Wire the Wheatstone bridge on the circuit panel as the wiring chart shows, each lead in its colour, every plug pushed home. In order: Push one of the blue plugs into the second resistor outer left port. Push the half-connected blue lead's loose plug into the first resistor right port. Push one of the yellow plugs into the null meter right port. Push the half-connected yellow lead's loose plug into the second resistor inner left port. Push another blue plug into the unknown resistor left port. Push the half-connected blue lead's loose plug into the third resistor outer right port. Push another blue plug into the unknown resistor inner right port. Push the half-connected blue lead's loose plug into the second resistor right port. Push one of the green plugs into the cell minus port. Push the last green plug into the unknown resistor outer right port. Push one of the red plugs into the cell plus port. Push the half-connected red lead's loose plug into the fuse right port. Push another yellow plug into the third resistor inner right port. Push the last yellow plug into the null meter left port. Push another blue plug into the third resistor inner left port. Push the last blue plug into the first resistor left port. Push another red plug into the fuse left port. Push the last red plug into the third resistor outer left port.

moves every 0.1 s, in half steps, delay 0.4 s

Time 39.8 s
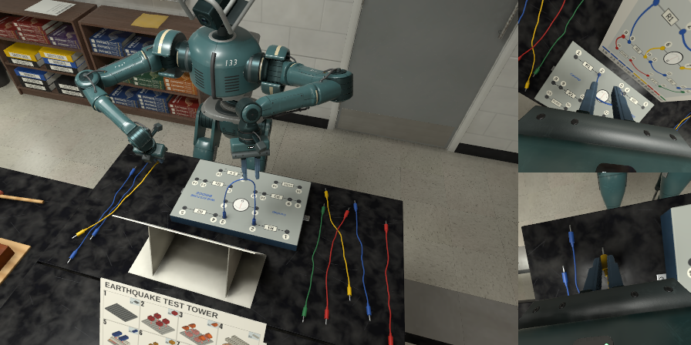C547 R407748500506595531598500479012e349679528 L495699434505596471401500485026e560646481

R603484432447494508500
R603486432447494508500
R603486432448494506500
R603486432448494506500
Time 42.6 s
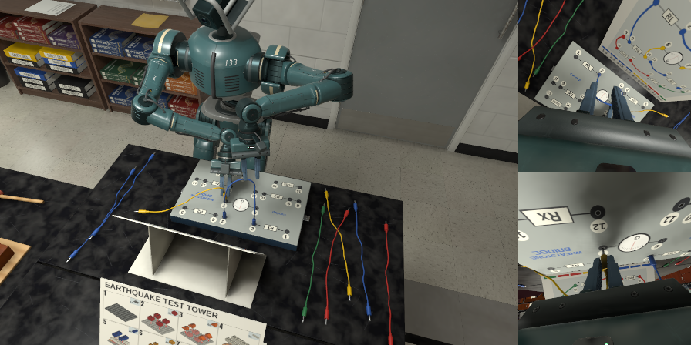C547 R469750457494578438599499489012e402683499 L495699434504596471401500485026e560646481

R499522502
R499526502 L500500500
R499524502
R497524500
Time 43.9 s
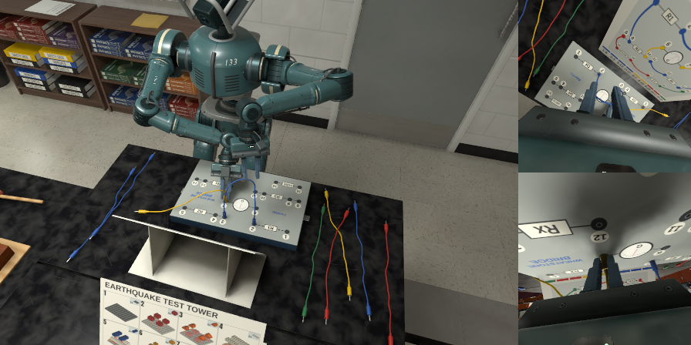C547 R469754457493578437599499489012e403685499 L495699434504596471401500485026e560646481

hold
R499498502500500500510
hold
hold
hold
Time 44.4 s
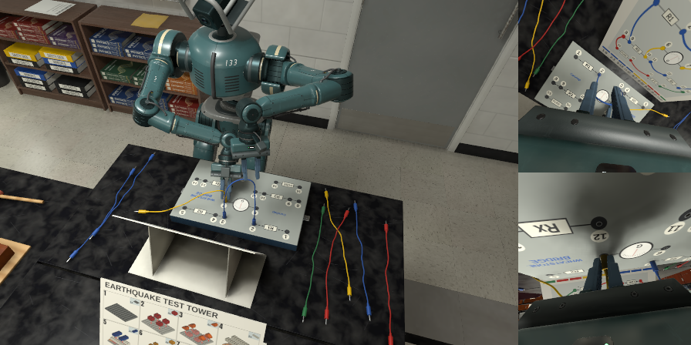C547 R469754457494578438599499489012e403685499 L495700434504596471401500485026e560646481

R499496502 L497498500
R496476519 L479486504500498500500
R489454539502502501500 L453472510503494500500
R461444553506514499500 L421474516510484503500
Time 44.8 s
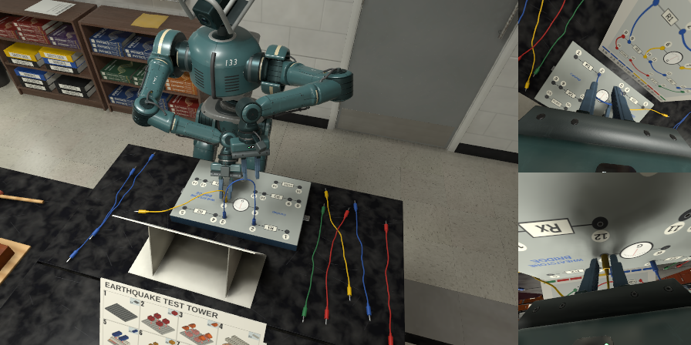C547 R468754458494578438599499489022e402685499 L495699434504596471401500485026e560646481

R430450557511526498500 L400486520519472504500e402476467
R409460552518542496500 L386498522524464508500e389484468
R398470546523552492504 L382500524527458510500e390494473
R396478542524558491500 L383504523528456513500e396506480
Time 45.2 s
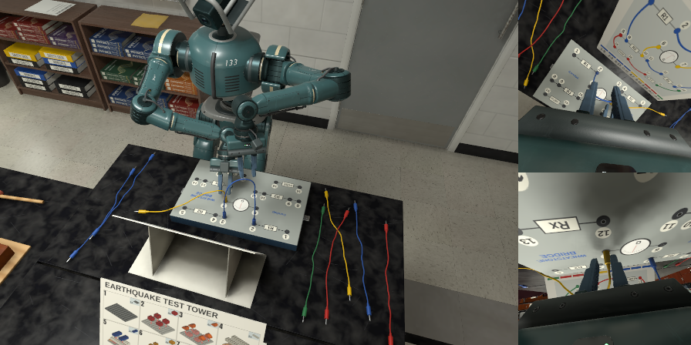C547 R467747463493579439599500488022e398680499 L488696435505596473402500482026e551643478

R395480541524558488500 L385506524526456515500
R395482541522558487500 L385514524524456518500
R395480541522558484500 L386520522523458520500
R395480541519560482500 L389532522520458523500
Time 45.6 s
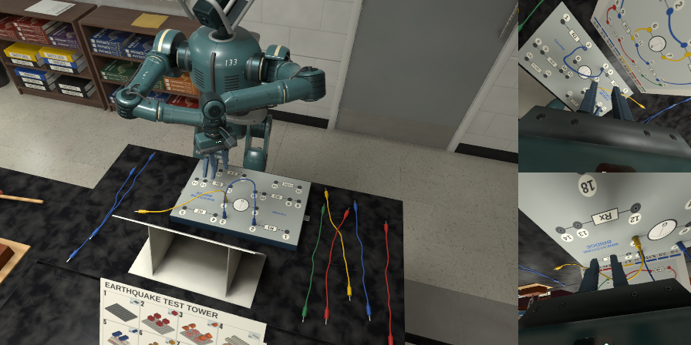C547 R448739474480586454591499458026e384678502 L464695440504600492410500456026e528641472

R393480540517558480500 L392542522518456523500
R395482541516558479500 L400554520516456525500
R396480542512558477500 L407566518515458526500
R396480542510558477500 L418582516514458528500e489550492
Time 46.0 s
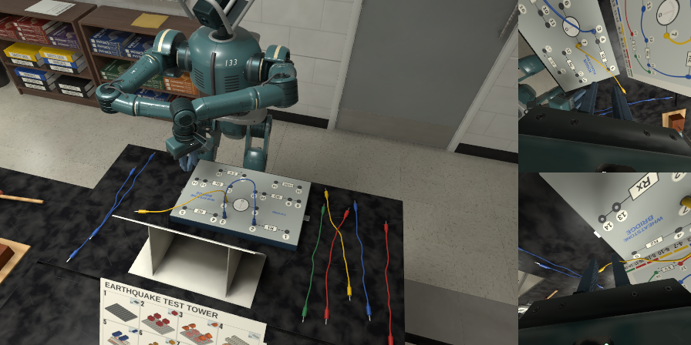C547 R426735483476594478566499425026e364678513 L440698445492599509429501430026e511647470

R396480540507556478500 L428592513511456528500
R396480540504556475500 L440600510510456530500
R395480541502556474500 L448606509507456530500
R395480541498556476500 L457610508504460528500
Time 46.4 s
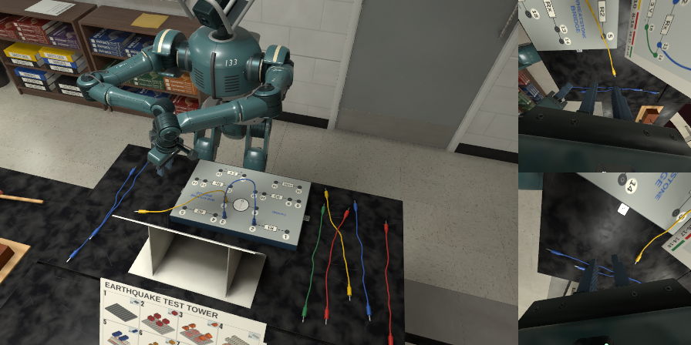C547 R404730491486599495529499404026e345677534 L419710449471594515454500411026e504657469

R395478541497554478500 L461612509501466526500
R403480537498540483500 L468602506500480517500
R416484532497524490500 L475586504
R450492520498510496500 L487552500499498502500
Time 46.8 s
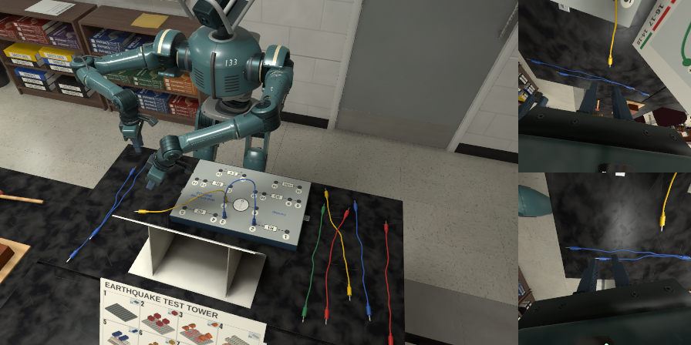C547 R382726500504600500489500401026e334676564 L407732451449585509485501401026e504670467

L497520500
L501502498
R501500498
hold
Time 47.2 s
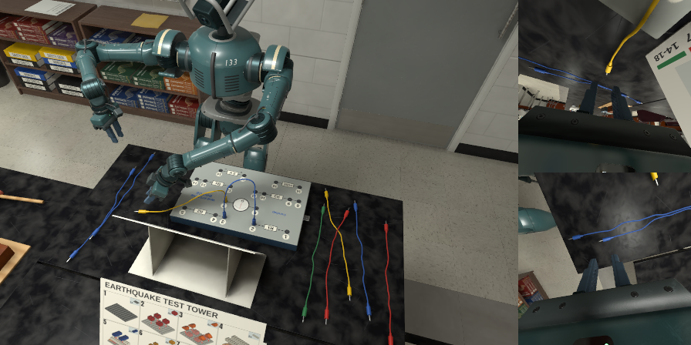C547 R363722508514599494464500407026e333673582 L400751452440580502497501400026e500681469

hold
L485524496499500504500
L472548494500500507500
L469556495501500508500
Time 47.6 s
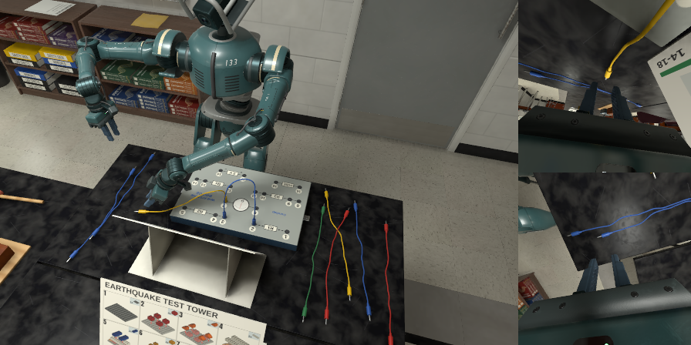C547 R363722508514599494464500407026e333673582 L400752452440580502498500400026e500681469

L475546494500498507500
L482536497
L487526500
L493516500
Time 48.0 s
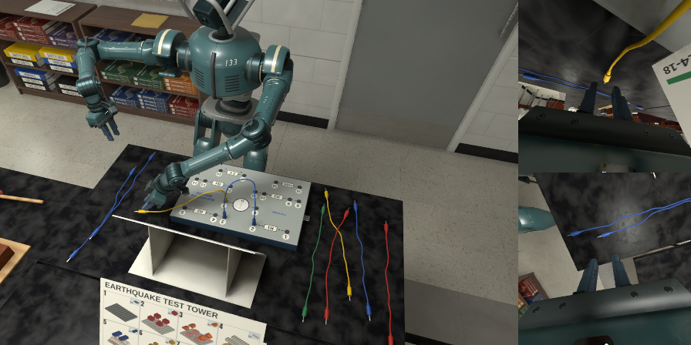C547 R363722508514599494464500407026e333673582 L396760451437578502497500400026e496689472

hold
hold
hold
L501502498
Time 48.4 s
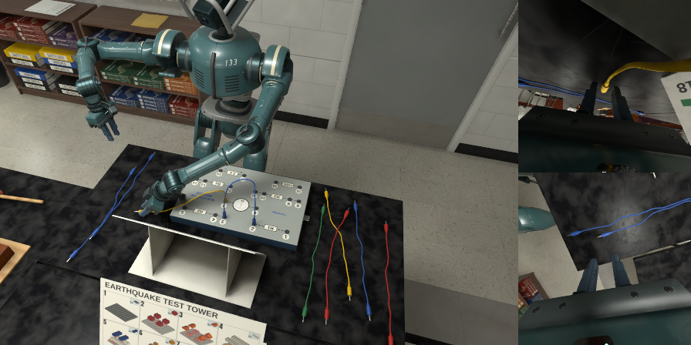C547 R363722508514599494464500407026e333673582 L393766451436577501498500400026e493695475

L501504498500500500474
hold
hold
hold
hold
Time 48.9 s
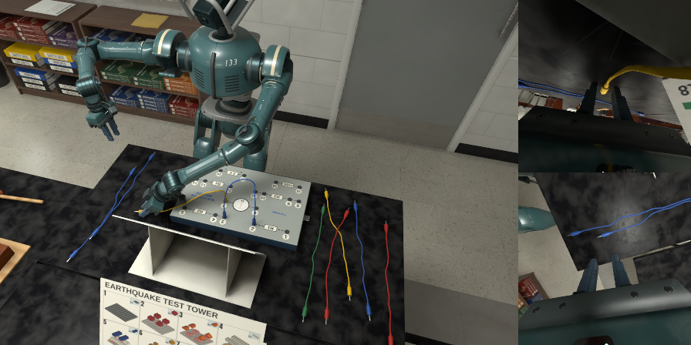C547 R363722508514599494464500407026e333673582 L393766451436577501498500400022e492695475

hold
L501472506
L506440512
L522412527500502490500e523404470
L543410539500506477500
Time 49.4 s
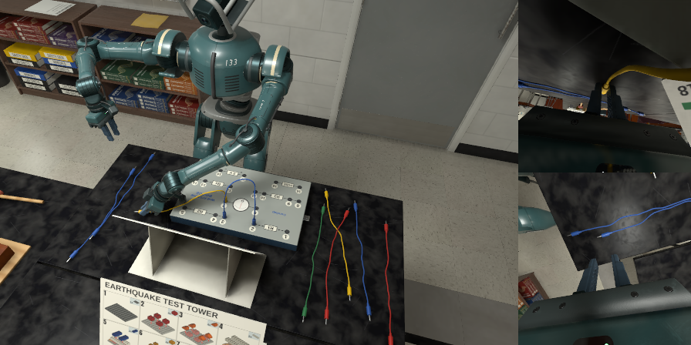C547 R363722508514599494464500407026e333673582 L393766451436577501498500400011e493695475

L558414526498510459500
L570426503497514440500
L580442487496516432500
L590456480493516430500
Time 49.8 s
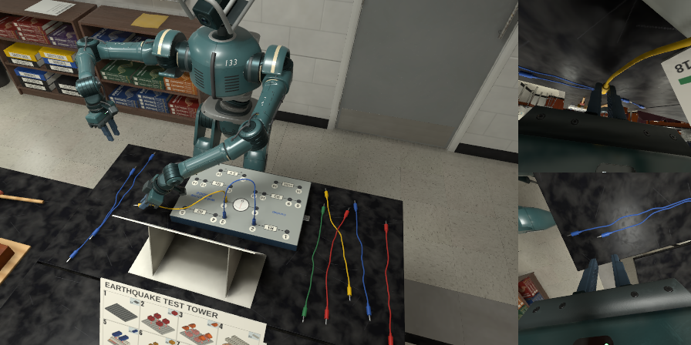C547 R363722508514599494464500407026e333673582 L396753454439579501497499400011e497678470

L598474476490516430500
L602484474489516432500
L602492474486514432500
L603496472484514431500
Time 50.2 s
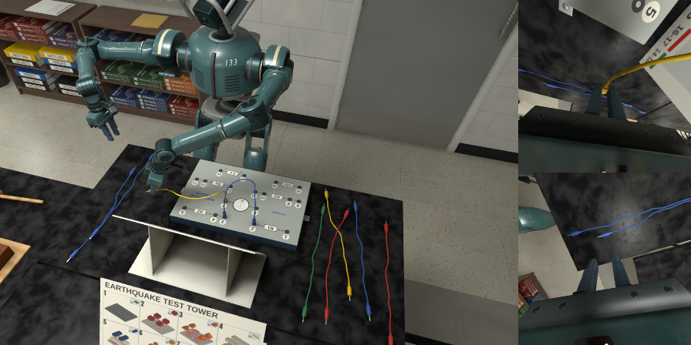C547 R363722508514599494464500407026e333673582 L411739455476597503488500401011e493662472

L600500472483516432500e470514513
L599504474482516434500e481528506
L598512476481514438500e488528503
L592520476482512444500e489532502
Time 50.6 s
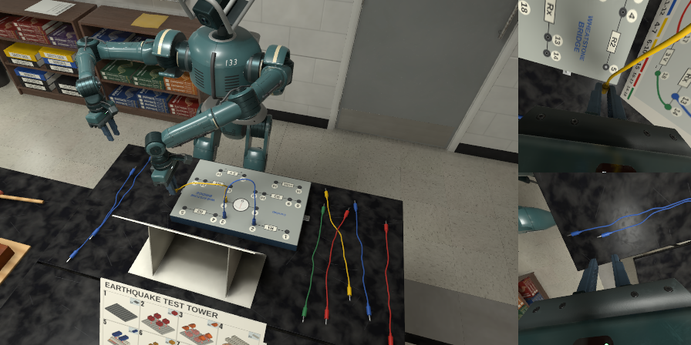C547 R363722508514599494464500407026e333673582 L432736449524597494477499403011e485658476

L572532481486510462500e502538494
L546546489494506481500e510546490
L525546494
L511538498
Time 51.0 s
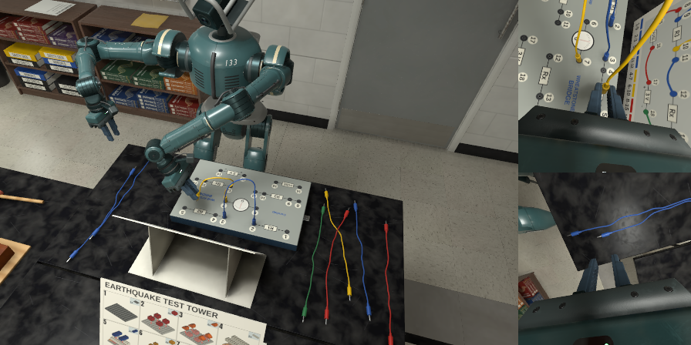C547 R363722508514599494464500407026e333673582 L453737444562575478467499406011e483663476

L503520500498500499500
L499508502
hold
hold
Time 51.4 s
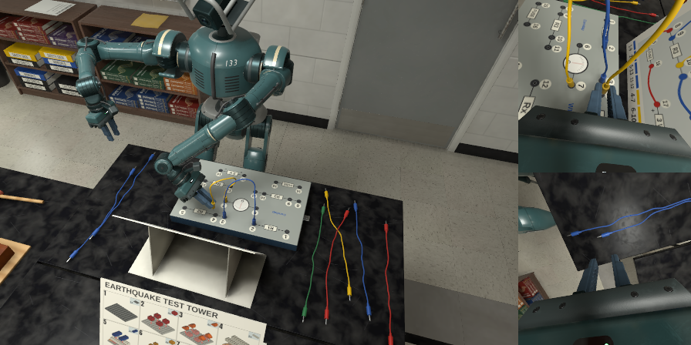C547 R363722508514599494464500407026e333673582 L462746442570565473463500407011e484671475

hold
L501504498
L502508497
L504510498
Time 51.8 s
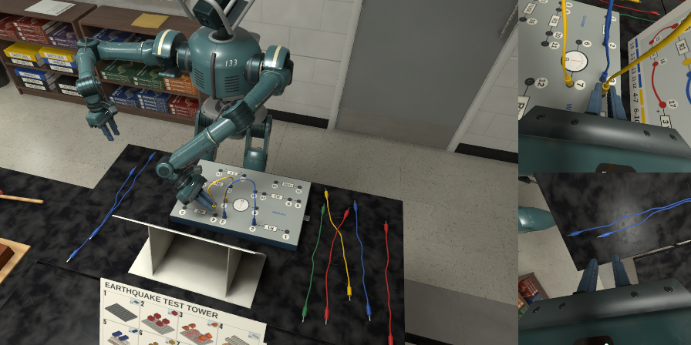C547 R363722508514599494464500407026e333673582 L462747442571565472463500407011e484672475

L503510500
L500510500
L500508500
L500506500
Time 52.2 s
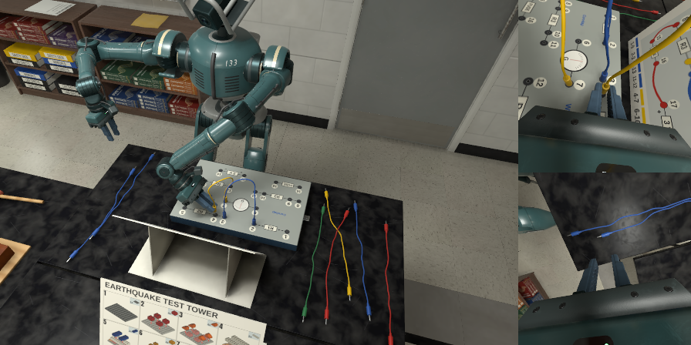C547 R363722508514599494464500407026e333673582 L462749441571565472463500407011e484672475

hold
hold
hold
L500510500
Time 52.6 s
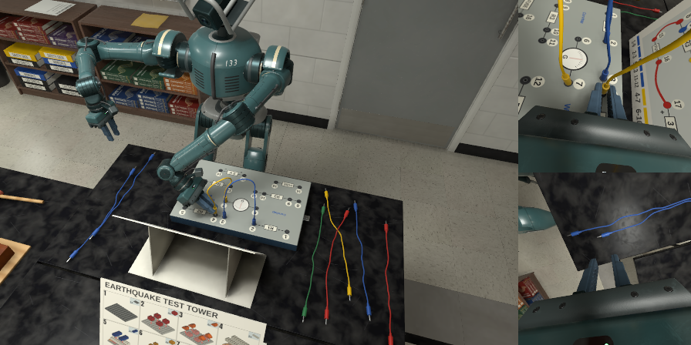C547 R363722508514599494464500407026e333673582 L463750441571565472463500407011e483674475

L500520500e502518501
L500526500e507526500
L500524500e506528499
L500522500
L500524500502500504500
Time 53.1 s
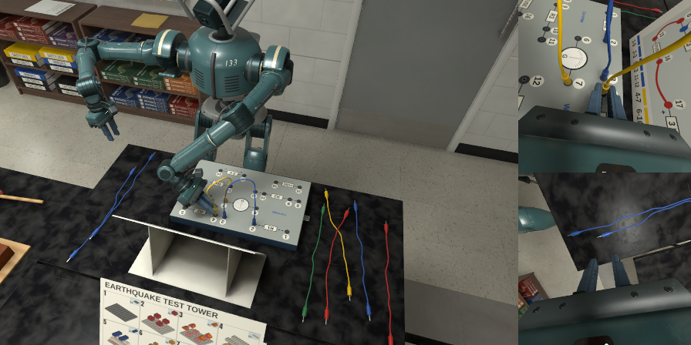C547 R363722508514599494464500407026e333673582 L463752441571564472463500407011e483675476

hold
hold
hold
L500506500
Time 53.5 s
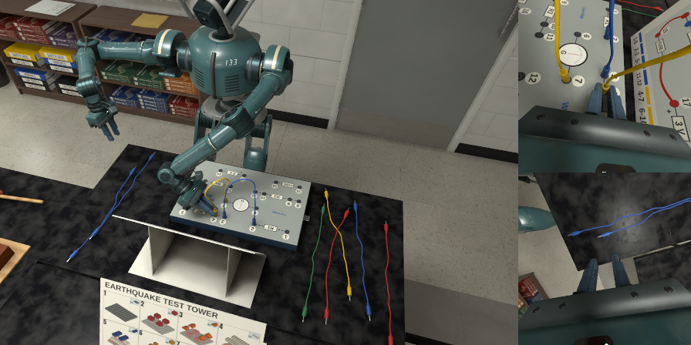C547 R363722508514599494464500407026e333673582 L462754441572564472464500407011e483679476

L500498500
hold
L500496500
hold
hold
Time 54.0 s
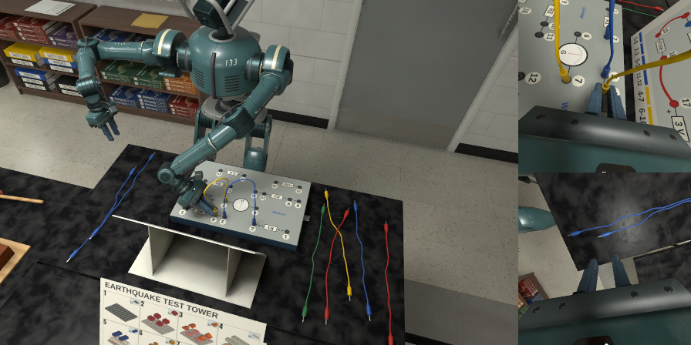C547 R363722508514599494464500407026e333673582 L463754441571565472464500407011e484678475

L499496502500500500510
hold
hold
L500502500
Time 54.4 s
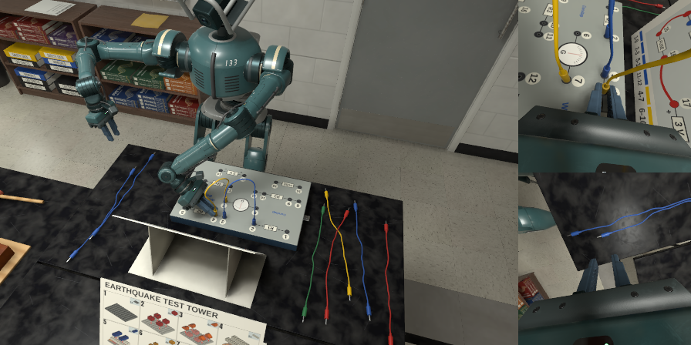C547 R363722508514599494464500407026e333673582 L463754441570565472464500407011e484678475

L500500500
R501502488500492497500 L488482506
R503504472497480490500 L472458511
R503514465496462482500 L466430512503494510500
R503526465496446475500 L469406512507484520500
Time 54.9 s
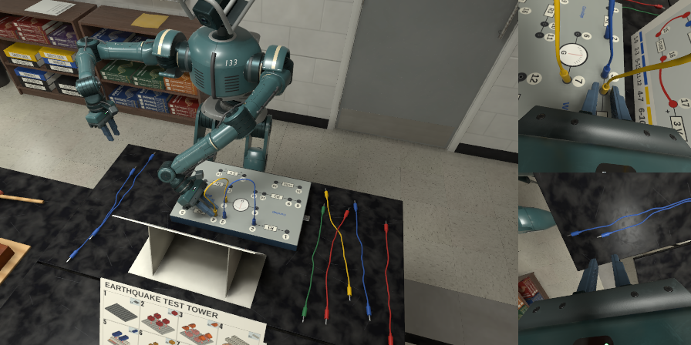C547 R363722508514599494464500407026e333673582 L462753441570565472464500407021e484677475

R505532466497438470500 L478394509510474530500
R506534465500436470500 L485388506510468537504
R505534466503436470500e509520422 L492386504509466542500
R505536469507436470500 L496384502508468543500e568416493
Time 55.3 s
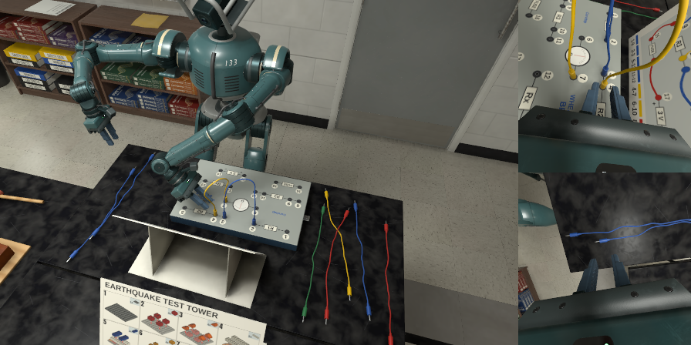C547 R363725502527596498488501401026e333675576 L456740444567571477468499405021e485669475

R503536472512436471500 L497386500505468544500e570420500
R504540475515436474500 L497388500502466544500e573434502
R504540478518436476500 L500424500501472536500
R503544482521436478500e562522387 L503466500499480524500
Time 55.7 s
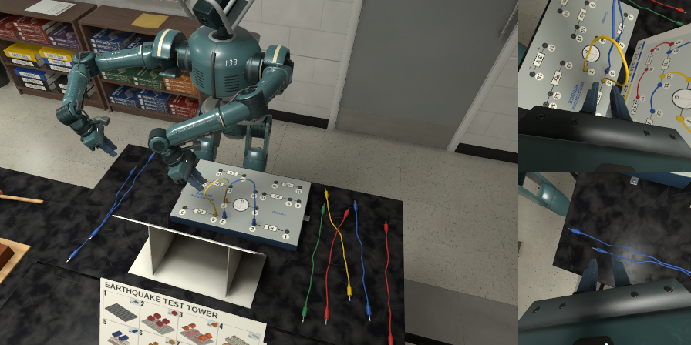C547 R364732495545588517534500406026e335680560 L454716445546588495491499400021e498653472

R501542488520442483500e564508393 L500494500499488514500
R500534493517450488500e562496414
R502532497517456490500e568490419
R503544502512466494500e559504437
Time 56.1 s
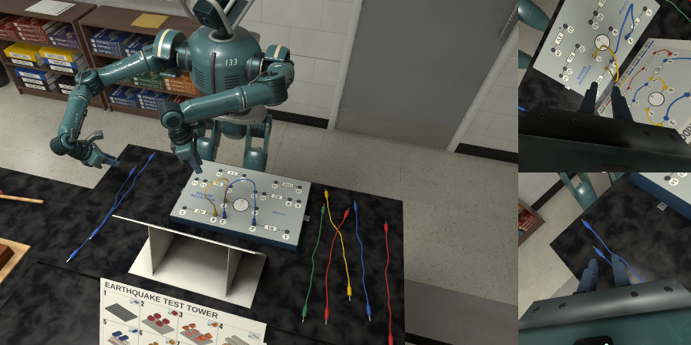C547 R365741490546574549573500432026e345686536 L454699445522598502511500401025e511643472

R504560508508476496500e547526463
R503552512506486499500
hold
R500502500
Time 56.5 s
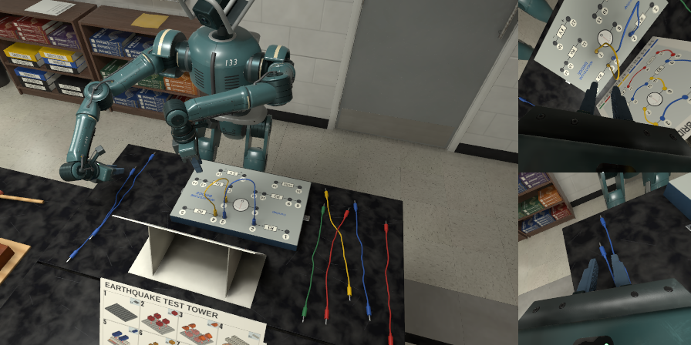C547 R366748489533563570591500458026e358686519 L454699445519598502513500401025e512643472

hold
R500502500
R506514519494496501500
R514530545490490503500
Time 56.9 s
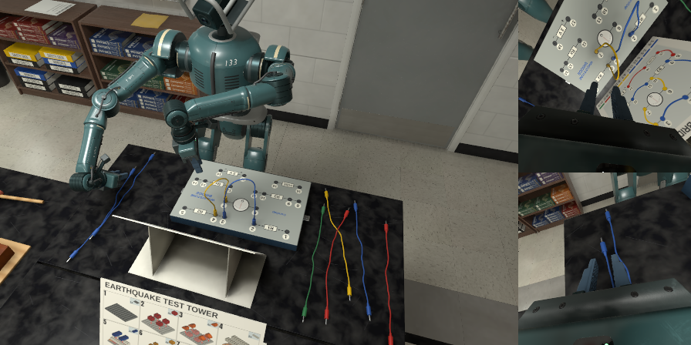C547 R366755491529561574593500464026e362690517 L454699445520598502513500401025e512643472

R519534559488488503500
R518532556488490503500
R515528541490494503500
R508526523
R503520510
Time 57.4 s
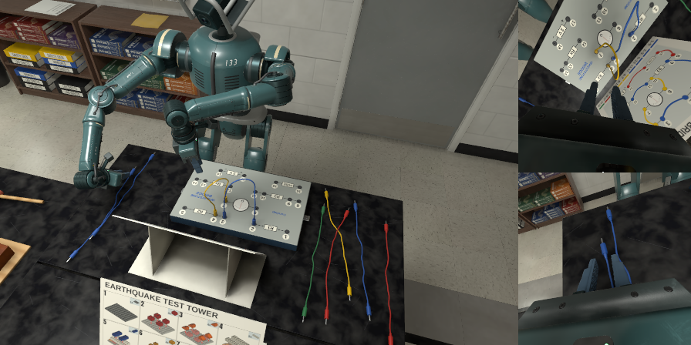C547 R368759497524565572595500468026e354688524 L454699445520598502513500401025e512644472

hold
R500504500
hold
R500504500500500500474
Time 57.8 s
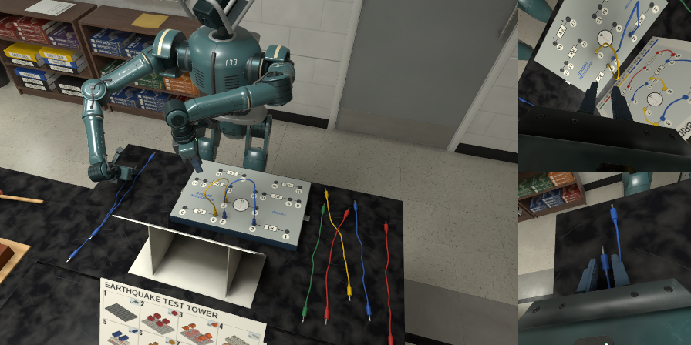C547 R371765504520569569596500472026e350688529 L454699445520598502513500401025e512643472

hold
hold
hold
hold
hold
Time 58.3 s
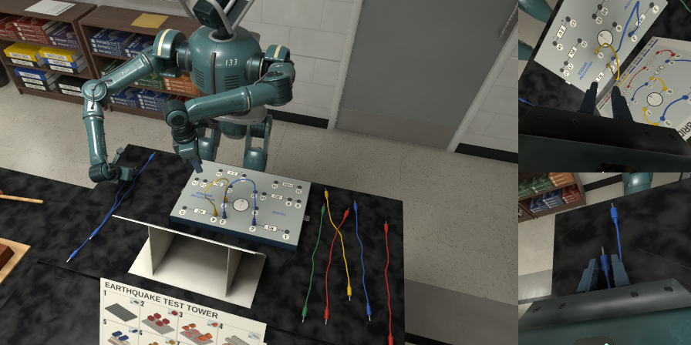C547 R371765504520569569596500472017e350688529 L454699445520598502513500401025e512644472

R503474500
R511444498497500500500
R530416490488498503500
R551408485476494505500
